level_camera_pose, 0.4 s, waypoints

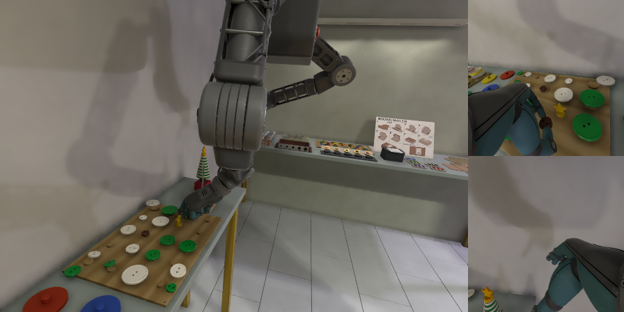R -29 214 1154, -44 79 -42, -86 -24 45, 96, tips 15 -12 123, 21 106 124, 4 106 125, -13 107 122. L -99 431 696, -16 94 30, 88 -1 48, 10, tips 18 -29 107, 18 -63 108, 6 -45 63, -10 -42 56. Base. Camera 479, 2 30 95, 100 -7 0
R493553539456579458414476545096t500500500i500500500m500500500r500500500 L475608424484594530588499548010t500500500i500500500m500500500r500500500 B500500500

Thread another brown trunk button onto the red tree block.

L477584439483594528586500551000t500494497i502508496
